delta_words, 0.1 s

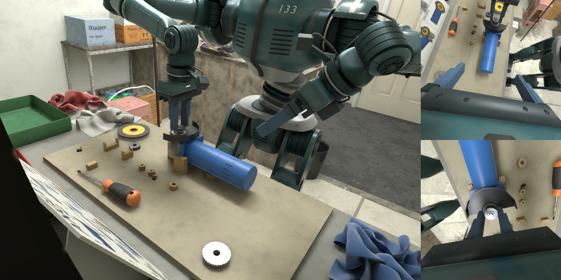R -57 317 670, 0 100 0, -61 0 -79, 29. L 152 222 514, -50 77 40, 62 0 78, 110. Base. Camera 438, 3 47 88, 100 -7 0

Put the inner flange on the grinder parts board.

R left 2 up 17 tipaway 0 close 29 L right 0 B500500500
